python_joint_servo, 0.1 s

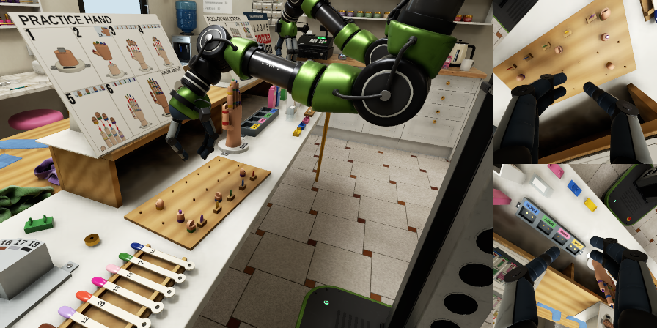R joints 17 5 119 -17 -87 -159, 494 -378 272, 0 -1 -100, -73 68 0, 45, tips 0 -31 146, 12 31 147, -12 31 147. L joints -9 4 97 -34 -81 -120, 521 206 135, -2 -1 -100, 63 78 -2, 25, tips 0 22 145, 12 -21 147, -12 -20 147. Torso joints 814. Base. Camera 171 727 433, 34 -82 -46, -92 -40 4
right.servo_j([0.290, 0.088, 2.075, -0.292, -1.518, -2.770])
right.gripper.move(0.045)
right.move_thumb(0.000, -0.031, 0.146)
right.move_index(0.012, 0.031, 0.147)
right.move_middle(-0.012, 0.031, 0.147)
left.servo_j([-0.165, 0.061, 1.696, -0.586, -1.416, -2.096])
left.gripper.move(0.025)
left.move_thumb(0.000, 0.022, 0.145)
left.move_index(0.012, -0.021, 0.147)
left.move_middle(-0.012, -0.020, 0.147)
torso.move(0.814)
base.move(0.000, 0.000, 0.000)

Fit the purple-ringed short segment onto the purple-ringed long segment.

right.servo_j([0.289, 0.088, 2.074, -0.293, -1.518, -2.770])
right.move_index(0.012, 0.030, 0.147)
right.move_middle(-0.012, 0.030, 0.147)
left.servo_j([-0.037, 0.024, 1.653, -0.591, -1.319, -2.082])
left.move_thumb(0.000, 0.021, 0.145)
left.move_index(0.012, -0.021, 0.146)
left.move_middle(-0.012, -0.021, 0.147)
